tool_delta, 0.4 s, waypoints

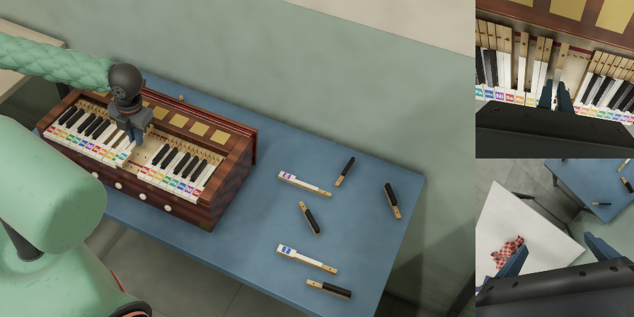R 555 806 616, 0 100 0, -40 0 92, 110. L -265 1079 988, 0 100 0, 89 0 -46, 11. Camera 1243, 1 76 65, 100 -1 0

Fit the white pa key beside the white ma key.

R500500500500500500500 L500500509500500500489
